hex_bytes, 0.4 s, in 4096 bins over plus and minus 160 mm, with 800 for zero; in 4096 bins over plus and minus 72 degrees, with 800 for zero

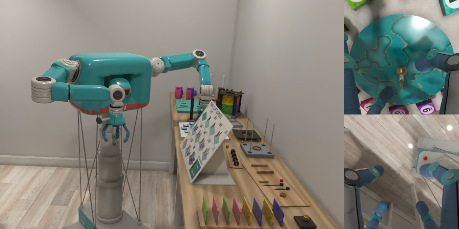R -220 538 1349, 1 100 0, -1 0 100, 67, tips 0 -40 123, 41 0 123, 0 40 123, -40 0 123. L 226 612 1854, -1 100 0, -94 -1 -34, 43, tips 0 32 112, 92 0 112, 0 -25 110, -94 0 110. Base. Camera 665, 2 29 96, 100 -6 0

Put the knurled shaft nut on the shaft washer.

8008008008008008007818008008008008008008008008008008008008AF6423D78018016D5B638007DE7F38358007CD8007CC8257A58007B7800800800
